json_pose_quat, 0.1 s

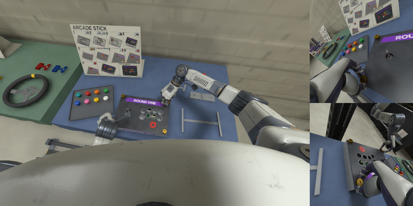R 469 -109 76, 0 0 -100, -63 78 0, 18, tips 15 30 125, 24 63 125, 6 63 126, -9 40 66, -21 39 59. L 336 233 76, 0 0 -100, -82 -58 0, 20, tips 15 -29 125, 24 -63 126, 7 -64 126, -10 -40 66, -21 -39 59. Base. Head -3 62. Camera 114 -3 729, 47 -2 -88, -5 -100 0
{"right": {"position": [0.469, -0.109, 0.076], "rotation": [0.001, -0.335, 0.942, 0.002], "gripper": 0.018, "thumb": [0.015, 0.030, 0.125], "index": [0.024, 0.063, 0.125], "middle": [0.006, 0.063, 0.126], "ring": [-0.009, 0.040, 0.066], "little": [-0.021, 0.039, 0.059]}, "left": {"position": [0.336, 0.233, 0.076], "rotation": [0.001, 0.887, -0.461, -0.001], "gripper": 0.020, "thumb": [0.015, -0.029, 0.125], "index": [0.024, -0.063, 0.126], "middle": [0.007, -0.064, 0.126], "ring": [-0.010, -0.040, 0.066], "little": [-0.021, -0.039, 0.059]}, "base": [0.000, 0.000, 0.000], "head": [-0.050, 1.080]}

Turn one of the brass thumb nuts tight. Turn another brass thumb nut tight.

{"right": {"position": [0.469, -0.110, 0.075], "gripper": 0.004, "thumb": [0.016, 0.041, 0.121], "index": [0.023, 0.058, 0.123], "middle": [0.006, 0.059, 0.123], "ring": [-0.010, 0.040, 0.065]}, "left": {"position": [0.336, 0.233, 0.075], "gripper": 0.003, "thumb": [0.017, -0.046, 0.119], "index": [0.022, -0.055, 0.123], "middle": [0.006, -0.057, 0.122], "ring": [-0.010, -0.040, 0.064], "little": [-0.021, -0.039, 0.058]}}
